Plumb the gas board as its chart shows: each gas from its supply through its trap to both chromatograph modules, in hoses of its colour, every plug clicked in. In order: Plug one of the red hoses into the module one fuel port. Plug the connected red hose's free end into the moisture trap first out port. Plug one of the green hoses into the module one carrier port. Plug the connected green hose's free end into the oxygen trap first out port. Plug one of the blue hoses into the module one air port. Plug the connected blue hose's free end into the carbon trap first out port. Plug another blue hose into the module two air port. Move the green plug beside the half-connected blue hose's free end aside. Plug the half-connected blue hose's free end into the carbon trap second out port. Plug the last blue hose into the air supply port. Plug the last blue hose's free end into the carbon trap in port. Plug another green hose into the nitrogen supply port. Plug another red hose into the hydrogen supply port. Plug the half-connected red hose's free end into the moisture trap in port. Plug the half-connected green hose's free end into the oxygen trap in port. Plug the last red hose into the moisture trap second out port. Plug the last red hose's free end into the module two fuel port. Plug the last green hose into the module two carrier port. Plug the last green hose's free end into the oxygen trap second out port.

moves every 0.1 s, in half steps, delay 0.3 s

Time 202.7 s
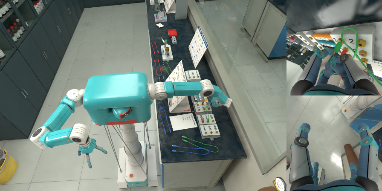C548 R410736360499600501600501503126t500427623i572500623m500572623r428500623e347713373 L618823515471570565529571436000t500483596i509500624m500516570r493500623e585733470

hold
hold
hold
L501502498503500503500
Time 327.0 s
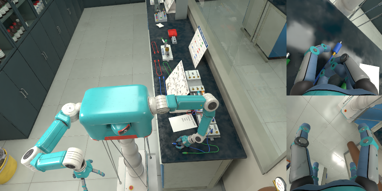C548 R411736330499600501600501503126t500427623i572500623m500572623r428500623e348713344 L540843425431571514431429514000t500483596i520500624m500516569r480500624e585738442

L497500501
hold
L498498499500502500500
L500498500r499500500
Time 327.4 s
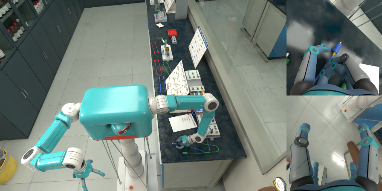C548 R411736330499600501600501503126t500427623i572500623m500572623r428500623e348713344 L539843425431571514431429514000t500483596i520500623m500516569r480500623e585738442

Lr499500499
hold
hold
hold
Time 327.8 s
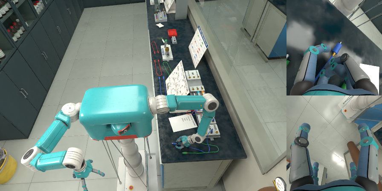C548 R411736330499600501600501503126t500427623i572500623m500572623r428500623e348713344 L539843425431571514431429514000t500483596i520500623m500517569r480500623e585738442

hold
Li490500501r510500501
hold
Li490500500r510500500
Li490500500r508500500
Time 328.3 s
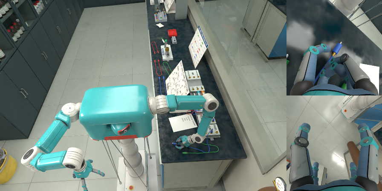C548 R411736330499600501600501503126t500427623i572500623m500572623r428500623e348713344 L539843425431571514431429514000t500483596i520500623m500516569r480500623e585738442

Li490500499
Li490500498r505500499
Li488500495r506500498
Li488500493r509500496
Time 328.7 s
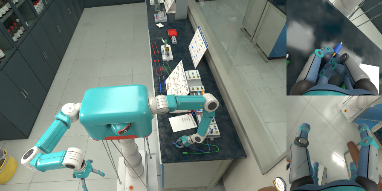C548 R411736330499600501600501503126t500427623i572500623m500572623r428500623e348713344 L539843425431571514431429514000t500483596i509500625m500517569r490500624e585738442

Li492500494r512500494
Li497500497r514500492
Li501500498r515500491
Li501500498r515500490
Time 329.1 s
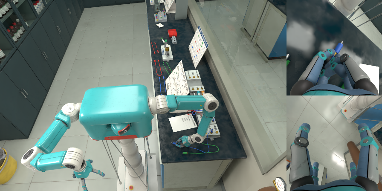C548 R411736330499600501600501503126t500427623i572500623m500572623r428500623e348713344 L539843425431571514431429514000t500483596i506500625m500516569r490500625e585738442

Li499500497r515500490
Li494500496r513500491
L500494500i489500495r510500494
L500486500
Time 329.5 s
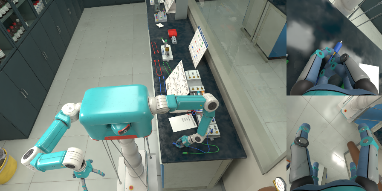C548 R411736330499600501600501503126t500427623i572500623m500572623r428500623e348713344 L539843426431571514431429514000t500483596i512500624m500517569r496500622e585738442

L499474502i492500499r492500505
L499464502i488500497r488500507
L499472502i488500497r485500507
Li496500499r496500502
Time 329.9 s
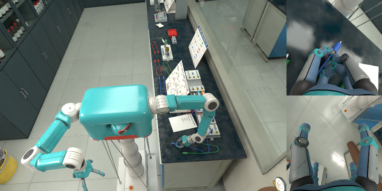C548 R411736330499600501600501503126t500427623i572500623m500572623r428500623e348713344 L539841425431571514431429514000t500483596i512500624m500516569r498500620e586735441

L500496500i502500500r503500498
Li505500501r507500497
Li506500501r500500499
L499498502i510500501r490500500
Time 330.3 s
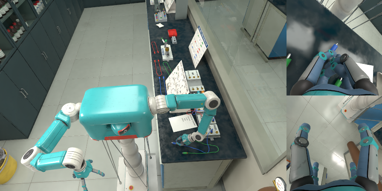C548 R411736330499600501600501503126t500427623i572500623m500572623r428500623e348713344 L539837425431571514431429514000t500483596i502500622m500516569r487500626e586732441

Li510500500r490500500
Li510500500r491500499
Li509500500
Lm500501509
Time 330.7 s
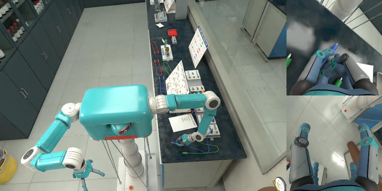C548 R411736330499600501600501503126t500427623i572500623m500572623r428500623e348713344 L539837425431571514431429514000t500483596i511500623m500516569r485500624e586731441

hold
hold
hold
hold
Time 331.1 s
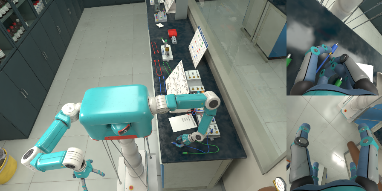C548 R411736330499600501600501503126t500427623i572500623m500572623r428500623e348713344 L539837425431571514431429514000t500483596i519500623m500516569r480500623e586731441

L512496497
L522494494500502500500
L515496495
L504498500500502500500
hold
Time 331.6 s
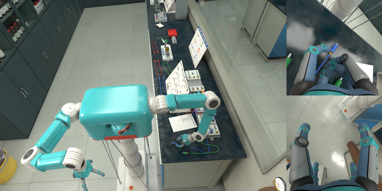C548 R411736330499600501600501503126t500427623i572500623m500572623r428500623e348713344 L541837425431571515431429515000t500483596i520500623m500516569r480500623e586731441

hold
L492502503500502500500
L484506506500504500500
L484510506500504500500
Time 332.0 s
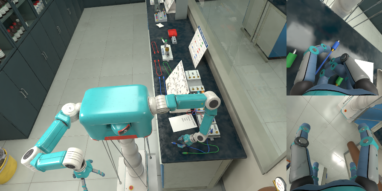C548 R411736330499600501600501503126t500427623i572500623m500572623r428500623e348713344 L542837425431571515431429515000t500483596i520500623m500517568r480500623e586731440

L490514504500504500500
L494518504500504500500
L495520502
L497516503
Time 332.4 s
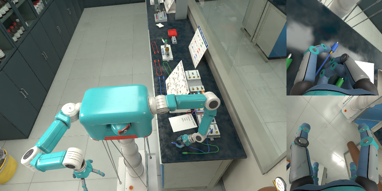C548 R411736330499600501600501503126t500427623i572500623m500572623r428500623e348713344 L539839426431571517431429517000t500483596i520500623m500516569r480500623e586734441

L499512502
L500506500
L500502500
L500502500498500499500
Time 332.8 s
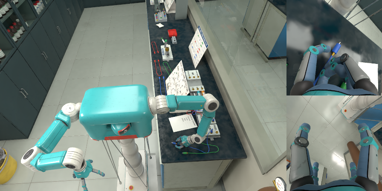C548 R411736330499600501600501503126t500427623i572500623m500572623r428500623e348713344 L539843426431570518432429518000t500483596i520500623m500517569r480500623e585738441

Li500500501r501500500
Li501500501
Li501500502
L501498498498502499500
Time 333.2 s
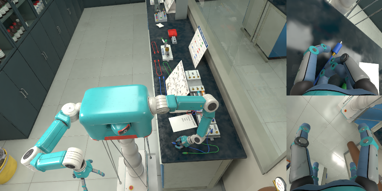C548 R411736330499600501600501503126t500427623i572500623m500572623r428500623e348713344 L539843426431570518432429518000t500483596i520500623m500516569r480500623e585739441

L501496498i502500502
Li503500501
Li504500500
Li504500499
Li502500498r499500500
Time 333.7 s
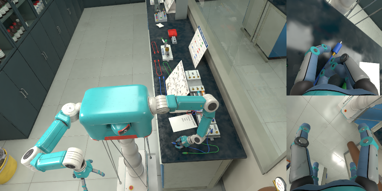C548 R411736330499600501600501503126t500427623i572500623m500572623r428500623e348713344 L539843426432571518432429519000t500483596i520500624m500517569r481500623e585738441

Li499500499
Li498500500
hold
Li490500501r510500501
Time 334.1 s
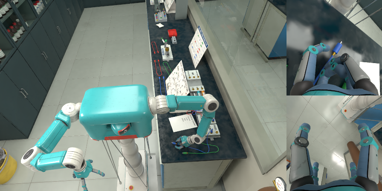C548 R411736330499600501600501503126t500427623i572500623m500572623r428500623e348713344 L539843426432571518432429519000t500483596i522500623m500516569r480500623e585738441

Li490500501
Li490500500r510500500
Li491500499r510500499
Lr511500498
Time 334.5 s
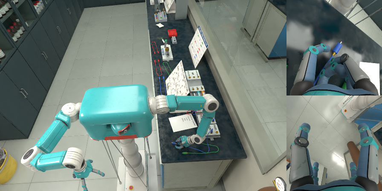C548 R411736330499600501600501503126t500427623i572500623m500572623r428500623e348713344 L539843426432571518432429519000t500483596i516500624m500516569r485500624e585738441

Lr508500498
Li494500498r507500497
Li491500496r506500495
Li488500495r504500496
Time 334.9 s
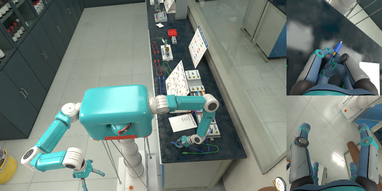C548 R411736330499600501600501503126t500427623i572500623m500572623r428500623e348713344 L539843426432571518432429519000t500483596i510500624m500517568r493500624e585738441

Li486500493r502500497
Li486500492r504500496
Li487500491r507500495
Li489500492r510500494
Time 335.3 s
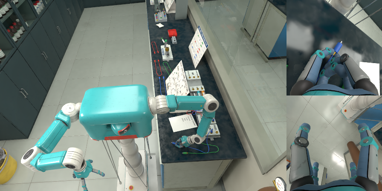C548 R411736330499600501600501503126t500427623i572500623m500572623r428500623e348713344 L539843426432571518432429519000t500483596i508500624m500516569r492500624e585738441

Li504500499r505500496
Li510500500r504500496
Li510500500r502500497
Li511500500r498500501
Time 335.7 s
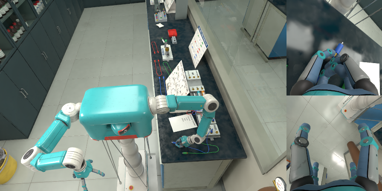C548 R411736330499600501600501503126t500427623i572500623m500572623r428500623e348713344 L539843426432571518432429519000t500483596i506500622m500517569r489500623e585738441

Li503500501r496500503
Li499500501r495500503
Li496500501
hold
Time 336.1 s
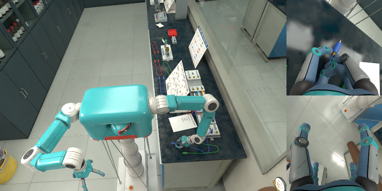C548 R411736330499600501600501503126t500427623i572500623m500572623r428500623e348713344 L539843426432571518432429519000t500483596i516500622m500516569r491500621e585738441

hold
Lr499500500
hold
hold
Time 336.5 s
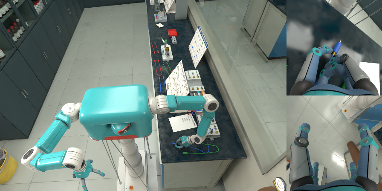C548 R411736330499600501600501503126t500427623i572500623m500572623r428500623e348713344 L539843426432571518432429519000t500483596i514500623m500516569r487500623e585738441

L497496501
hold
hold
L499498502
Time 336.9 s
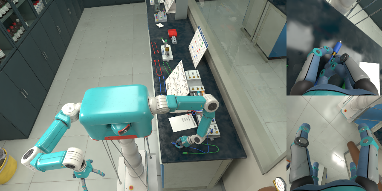C548 R411736330499600501600501503126t500427623i572500623m500572623r428500623e348713344 L539843426432571518432429519000t500483596i513500623m500517568r487500623e585738441

hold
hold
hold
Li493500500r506500500
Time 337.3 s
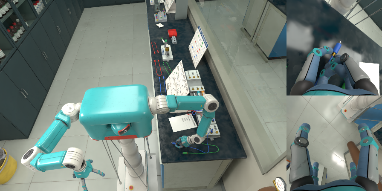C548 R411736330499600501600501503126t500427623i572500623m500572623r428500623e348713344 L538843426432571518432429519000t500483596i513500623m500516569r487500623e585738441

hold
Lr506500500
hold
Li496500498r505500499
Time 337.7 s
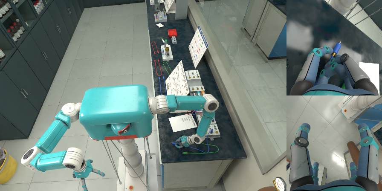C548 R411736330499600501600501503126t500427623i572500623m500572623r428500623e348713344 L538843426432571518432429519000t500483596i511500624m500516569r489500624e585738441

Li495500497r507500498
Li493500496r508500496
Li493500496r509500495
Li491500495r510500494
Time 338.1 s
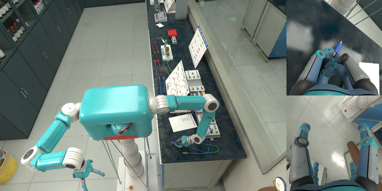C548 R411736330499600501600501503126t500427623i572500623m500572623r428500623e348713344 L538843426432571518432429519000t500483596i508500624m500517568r492500624e585738441

Li490500494r509500493
hold
hold
hold
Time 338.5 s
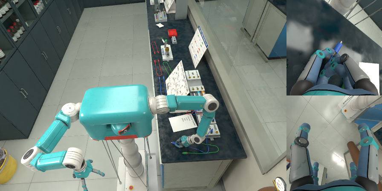C548 R411736330499600501600501503126t500427623i572500623m500572623r428500623e348713344 L538843426432571518432429519000t500483596i508500624m500516569r493500624e585738441

L500490500
L499482502
L499472502
L500466500
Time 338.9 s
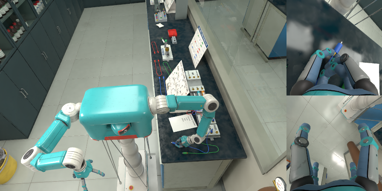C548 R411736330499600501600501503126t500427623i572500623m500572623r428500623e348713344 L538843426432571518432429519000t500483596i508500623m500517568r492500623e585737441

L502476501
L499490502
hold
hold
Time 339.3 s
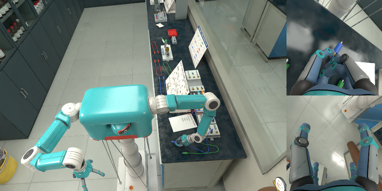C548 R411736330499600501600501503126t500427623i572500623m500572623r428500623e348713344 L538837426432571518432429519000t500483596i508500623m500516569r492500623e586732440

L500482500
L500466500500502500500
L501470503490510498500
L500482504479518498500
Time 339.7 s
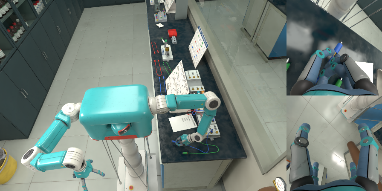C548 R411736330499600501600501503126t500427623i572500623m500572623r428500623e348713344 L538835426432571518432429519000t500483596i508500623m500516569r492500623e586730440

L500486506471526497500
L501486509465534496500
L499484513461540494500
L497484516461542494500
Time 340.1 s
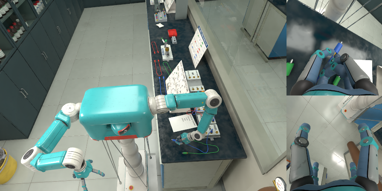C548 R411736330499600501600501503126t500427623i572500623m500572623r428500623e348713344 L538831426435574517434434537000t500483596i508500623m500517568r492500623e587724439

L498484521461546494500
L498482525462546493500
L500482526464546493500
L499482528466546494500
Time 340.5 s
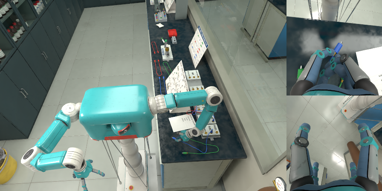C548 R411736330499600501600501503126t500427623i572500623m500572623r428500623e348713344 L538828429442580515448450569000t500483596i507500623m500516569r492500623e586716438

L500482530468548493500
L502480531470550494500
L506478533472552495500
L509478534474550495500
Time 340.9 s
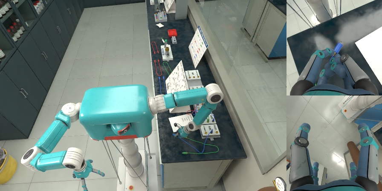C548 R411736330499600501600501503126t500427623i572500623m500572623r428500623e348713344 L538825434451587511476474594000t500483596i507500623m500516569r492500623e586709436

L509484525481536499500
L507490514490520498500
L507492509494514500500
L504492510496514500500
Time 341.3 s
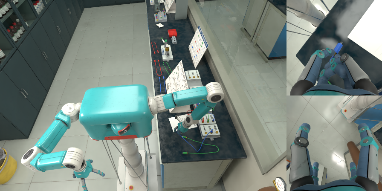C548 R411736330499600501600501503126t500427623i572500623m500572623r428500623e348713344 L540821441458590510513495599000t500483596i507500623m500516569r491500623e584704432

L504492510496512500500
L505492509494512500500
L507492509493514501500
Re501502503 L507492509495514502500
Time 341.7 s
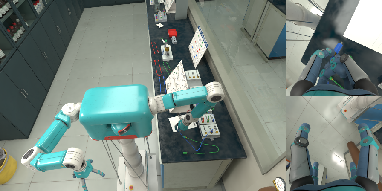C548 R411736330499600501600501503126t500427623i572500623m500572623r428500623e348713344 L541820443460591511524499597000t500483596i507500623m500516569r491500623e584702431

L510492513494516500500e497492497
L510492513494518500500e490494478
L509486515493520501500e489490474
L514482519490526502500
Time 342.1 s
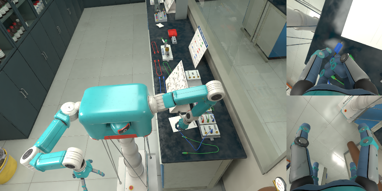C548 R411736330499600501600501504126t500427623i572500623m500572623r428500623e348714343 L542818445461591511534504594000t500483596i507500623m500517569r491500623e584700432

L524480525488536503500e489486469
Re497494503 L530478532488544503500e489482476
L533474535487548505500e490480483
L538470538486550507500e492480484
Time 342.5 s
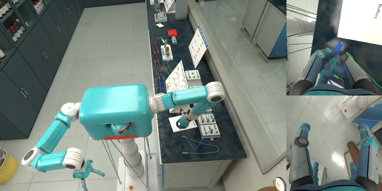C548 R411736330499600501600501503126t500427623i572500623m500572623r428500623e349715343 L546815450462592512555511583000t500483596i507500623m500516569r491500623e582698426

L542472539488548508500e489466537
L544472540490548509500e449440698
L550470547488558512500e451444683
L556466573490572518500e450454681
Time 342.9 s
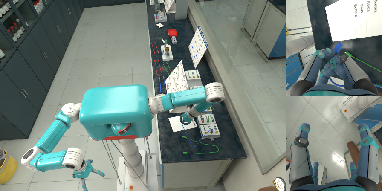C548 R411736330499600501600501503126t500427623i572500623m500572623r428500623e348713344 L554810457463591517578520560000t500483596i507500623m500516569r491500623e580693424

L561470597493582523500
L563474618493590527500
L567478630495594533500
L568478633498594536500
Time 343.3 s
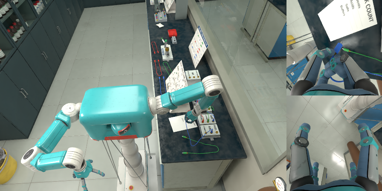C548 R411736330499600501600501503126t500427623i572500623m500572623r428500623e348713344 L561805455463592516585527545000t500483596i507500623m500517568r492500623e576684434

L565480619498584536500
L555482582497562529500e491528557
L538484540497536518500e480520563
L517490516499518508500e483512545
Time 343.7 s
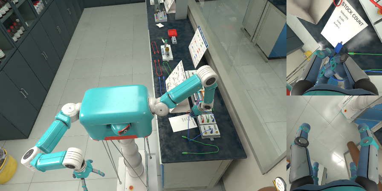C548 R411736330499600501600501503126t500427623i572500623m500572623r428500623e348713344 L572800473459586530590543500000t500483596i507500623m500516569r492500623e573686451

hold
hold
hold
L500498500
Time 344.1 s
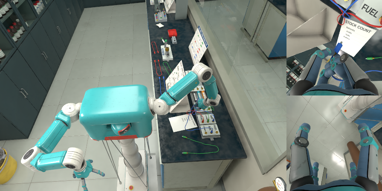C548 R411736330499600501600501503126t500427623i572500623m500572623r428500623e348713344 L579797482457581539582553478000t500483596i507500623m500516569r492500623e570689460

hold
hold
Le505498489
hold
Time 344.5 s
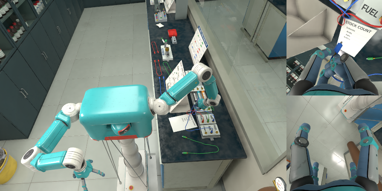C548 R411736330499600501600501503126t500427623i572500623m500572623r428500623e348713344 L579797482457581540582553479000t500483596i507500623m500517568r492500623e570689460

hold
L499496502501500503500
L501494503502502505500e511504485
L505496504503506508500e516506478
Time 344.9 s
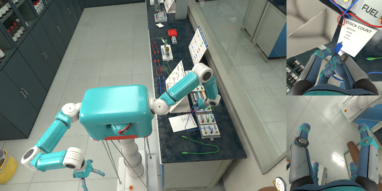C548 R411736330499600501600501503126t500427623i572500623m500572623r428500623e348714344 L579797482457581540582553478000t500483596i507500623m500516569r492500623e570689459

L507496505502508510500e519508471
L511498511503508512500e530516450
L514502519503510514500e537524433
L519504521502510516500e537534433
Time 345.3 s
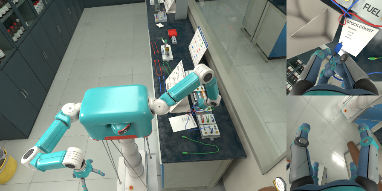C548 R411736330499600501600501503126t500427623i572500623m500572623r428500623e348713344 L580797482455579542579557477000t500483596i508500623m500516569r492500623e573690454

L525506523500512515500e535546437
L531508528497512516500
L536512533494514515500
L539512536488514512500
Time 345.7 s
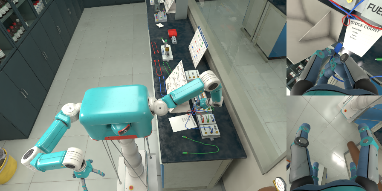C548 R411736330499600501600501503126t500427623i572500623m500572623r428500623e348713344 L583797486449572547570566473000t500483596i508500623m500516569r492500623e581697440

L536512543486512512500e516566483
L530522547486512507500e513570501
L524534547487510505500e508572516
L515550530e504568526
